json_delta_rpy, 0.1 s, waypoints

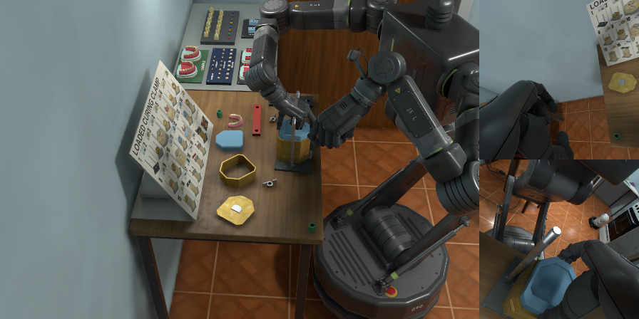R 355 -109 117, -2 -1 -100, -85 53 1, 84, tips 16 -4 125, 24 95 126, 6 96 126, -10 42 56, -22 42 51. L 432 215 354, 1 0 -100, -100 0 -1, 19, tips 17 -23 107, 17 -71 108, 6 -43 74, -10 -40 66, -22 -39 59. Base. Camera 947 1007 1219, -24 -67 -70, -93 37 -3

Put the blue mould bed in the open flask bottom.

{"right": {"position": {"x": 0.1, "y": 0.0, "z": -1.0}, "rotation": {"roll": 0.5, "pitch": -0.8, "yaw": 0.2}, "grip": 0.73, "thumb": {"thumb_x": 0.1, "thumb_y": 3.0, "thumb_z": 0.0}, "index": {"index_x": -0.1, "index_y": -2.0, "index_z": 0.0}, "middle": {"middle_x": -0.1, "middle_y": -1.0, "middle_z": 0.0}, "ring": {"ring_x": -0.1, "ring_y": 0.2, "ring_z": -0.2}, "little": {"little_x": 0.3, "little_y": 0.0, "little_z": 0.0}}, "left": {"position": {"x": -0.3, "y": 0.4, "z": 0.3}, "rotation": {"roll": 0.0, "pitch": 0.2, "yaw": 0.1}, "grip": 0.20, "thumb": {"thumb_x": 0.0, "thumb_y": 0.7, "thumb_z": 0.8}, "index": {"index_x": -0.1, "index_y": 0.3, "index_z": 0.1}, "middle": {"middle_x": 0.0, "middle_y": -0.2, "middle_z": -0.9}, "ring": {"ring_x": 0.0, "ring_y": 0.0, "ring_z": -0.1}, "little": {"little_x": 0.2, "little_y": 0.0, "little_z": 0.1}}}
